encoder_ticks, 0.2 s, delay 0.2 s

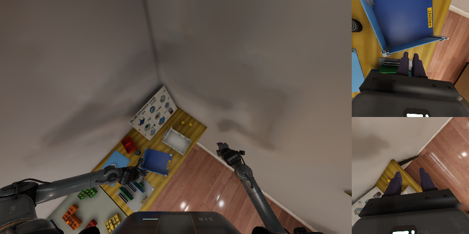R joints -31 26 -7 113 -10 -58 -72, 316 -311 999, 36 -9 -93, -91 -26 -33, 48. L joints 18 60 -91 109 -19 -32 -111, 153 214 940, 1 -27 -96, -59 -78 22, 13. Torso joints 739. Base. Head 0 69. Camera 216 0 1846, 36 0 -93, 0 -100 0
1698,2343,1968,3329,1933,1383,1232,48,2253,2725,1016,3291,1830,1688,790,13,739,0,0,2048,2048,2829

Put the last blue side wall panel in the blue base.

1698,2343,1968,3330,1933,1382,1232,48,2133,2746,1082,3341,1947,1564,1240,13,738,0,0,2048,2048,2829
